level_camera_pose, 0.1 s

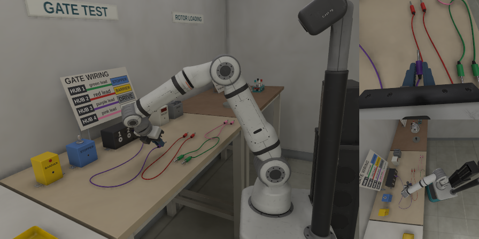R -119 409 1012, 35 75 56, 85 0 -53, 14. Base. Camera 463, -2 29 96, 100 8 0
R470602503535575556585500447014 B500500500

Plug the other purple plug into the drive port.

R474599515527576558591500458000
